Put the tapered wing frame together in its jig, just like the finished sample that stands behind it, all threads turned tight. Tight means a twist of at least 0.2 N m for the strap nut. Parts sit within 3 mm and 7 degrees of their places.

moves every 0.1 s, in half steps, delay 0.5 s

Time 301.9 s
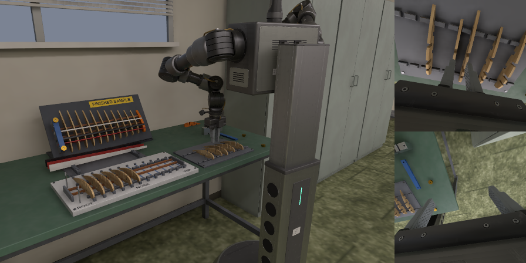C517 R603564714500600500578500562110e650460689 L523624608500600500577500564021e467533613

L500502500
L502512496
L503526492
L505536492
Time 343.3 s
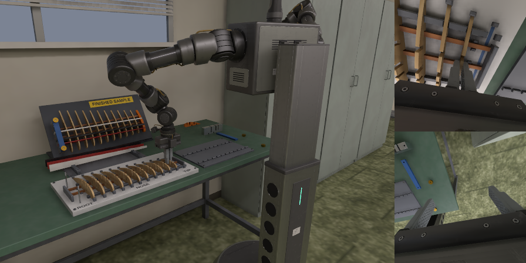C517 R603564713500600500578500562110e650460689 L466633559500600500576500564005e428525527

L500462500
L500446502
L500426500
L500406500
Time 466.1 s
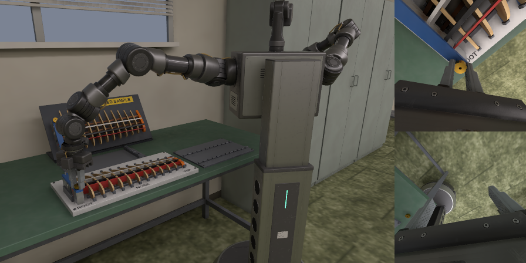C517 R663592693500600500596500526110e695487652 L396622478500600500593500462022e444515509

L496498498500498500500
L500500500
L502500500500476500500
L502500500500434500500
L500500500500400500500e514516479
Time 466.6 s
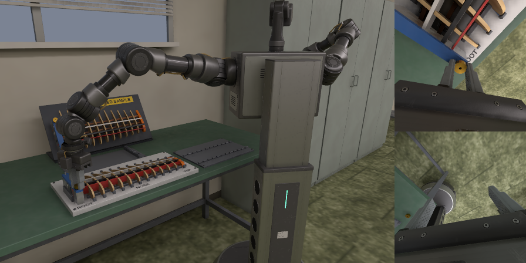C517 R663592693500600500596500526110e695487652 L396622478500600500590500456022e444515509

L500500500500388500500
L500500500500386500500
L500500500500386500500
L500500502500388500500
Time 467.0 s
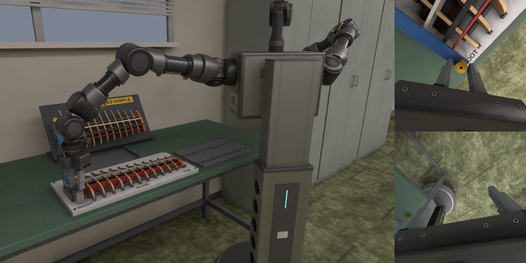C517 R663592693500600500596500526110e695487652 L395621477500600500592500460031e444515509

L500500500498386500500
L500500500498386500500
L500500500500388500500e507532487
L502498500500386500500
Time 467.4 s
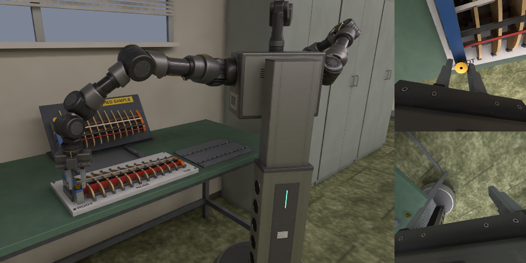C517 R663592693500600500596500526110e695487652 L395622477500600500595500532031e446518505

L502500500500386500500
L500498500500388500500
L500500502500388500500
L500500502498388500500
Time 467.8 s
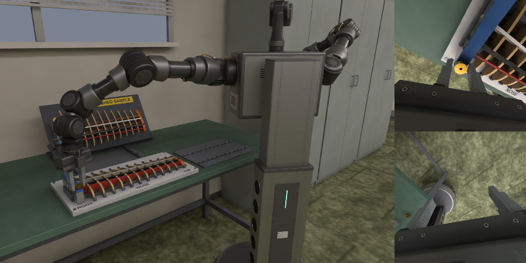C517 R663592693500600500596500526110e695487652 L395622477500600500545500589031e448523502

L502500500498388500500
L500500500500386500500
L500500500500388500500e496508504
L500500500500386500500e498496502
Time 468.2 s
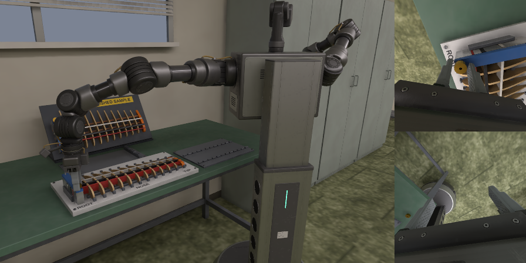C517 R663592693500600500596500526110e695487652 L395622477500600501468499595031e449529501

L502500500498388500500
L500500500500386500500e500502502
L500500500500386500500e496498502
L500500498500386500500e500496502
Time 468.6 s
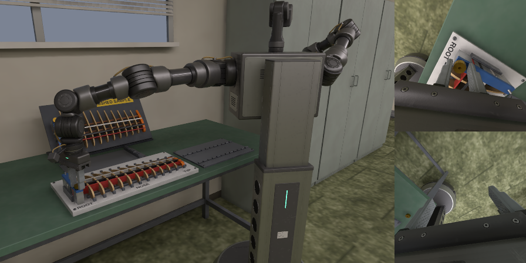C517 R663592693500600500596500526110e695487652 L395621477500600500411500545031e449534500

L500500500500388500500
L500498500500386500500e500502502
L500500502500386500500e500494500
L500500500498388500500
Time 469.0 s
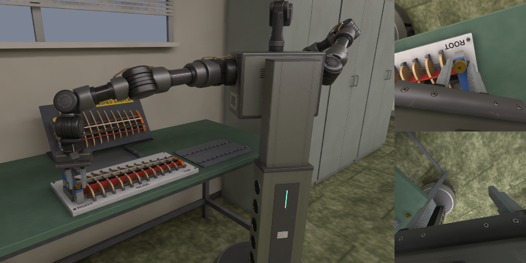C517 R663592693500600500596500526110e695487652 L395622478500600500405500469031e449534500

L500500500498386500500e498502502
L500500500500410500500
L502500500500450500500
hold
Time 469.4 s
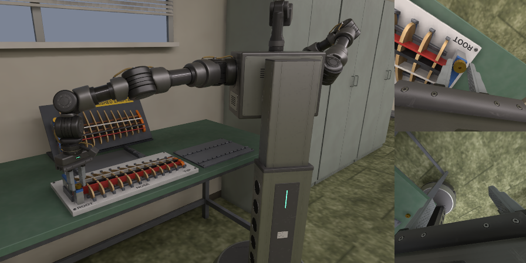C517 R663592693500600500596500526110e695487652 L395622477500600500455500411031e449534501

hold
L500498500500502500469
hold
hold
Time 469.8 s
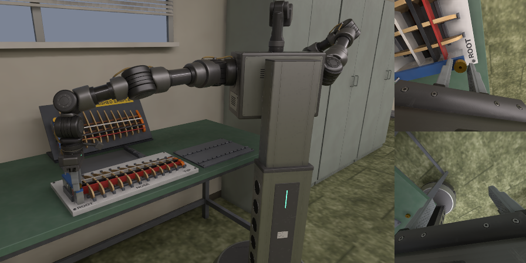C517 R663592693500600500596500526110e695487652 L395622477500600500527499404031e449534501

hold
hold
hold
L500500500500524500500
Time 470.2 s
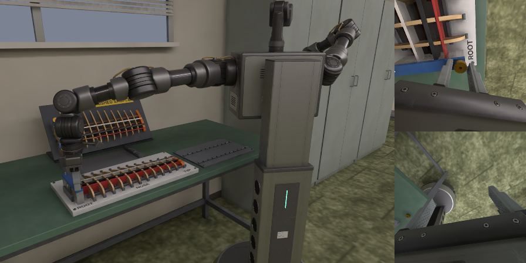C517 R663592693500600500596500526110e695487652 L395622477500600500533500406031e449535501

L500500500500566500500
L498500500500600500500e500470498
L498500500502612500500
L498500500502614500500
L498500500500614500500
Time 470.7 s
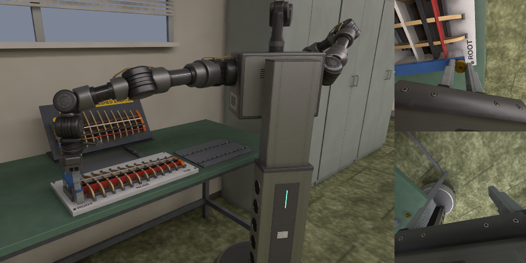C517 R663592693500600500596500526110e695487652 L395621477500600500533500406022e449534501

L498500498500612500500
L498500498500614500500
L498500498500616500500
L498500498500614500500
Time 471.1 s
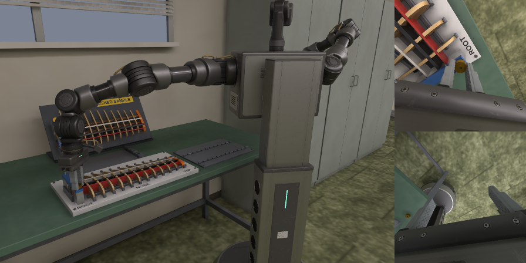C517 R663592693500600500596500526110e695487652 L395621477500600500476500403022e449530501

L498500498500614500500
L496500498500614500500
L496500498500614500500
L496500498498614500500e493492509
